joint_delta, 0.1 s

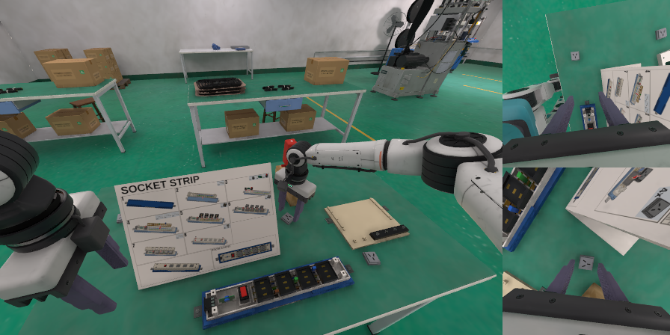R joints 87 36 -110 73 -85 68 -83, 546 -260 842, -1 0 -100, 87 49 0, 56. L joints 106 52 -96 128 101 -89 -14, 344 186 1028, 1 -1 -100, 100 0 1, 61. Torso joints 408. Base. Camera 154 -21 1390, 77 -19 -61, -24 -97 0

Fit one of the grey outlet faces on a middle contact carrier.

R492499499496494489501500 L535579505493530457419500 T501 B500500500
